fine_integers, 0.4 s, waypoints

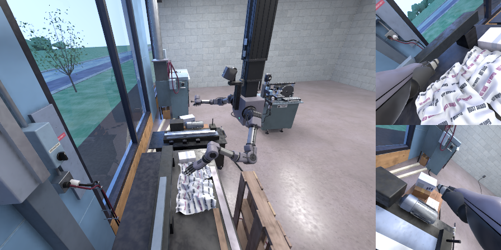R 379 -763 1015, 1 7 -100, -10 -99 -7, 29, tips 56 104 74, 30 143 97, 5 153 102, -20 145 97, -44 122 85. L 534 486 1046, -7 1 -100, -99 15 7, 29, tips 56 -104 74, 30 -143 97, 5 -153 102, -20 -147 96, -44 -122 85. Base. Camera 663 1328 1922, -6 -87 -48, -99 10 -4
37853,-76344,101521,-30628,1595,-74,2913,5551,10389,7409,3028,14305,9684,500,15298,10226,-2010,14460,9718,-4424,12188,8544,53431,48557,104626,20102,-23504,-894,2933,5564,-10389,7393,3028,-14294,9667,500,-15349,10185,-2030,-14651,9577,-4429,-12206,8489,0,0,0

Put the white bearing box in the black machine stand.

37832,-76310,101488,-30614,1573,-52,2914,5578,10382,7392,3059,14266,9713,500,15234,10287,-1972,14440,9751,-4396,12168,8557,53389,48574,104622,20100,-23502,-901,2936,5574,-10386,7389,3006,-14242,9724,500,-15351,10181,-2012,-14642,9628,-4386,-12126,8555,2620,12688,214
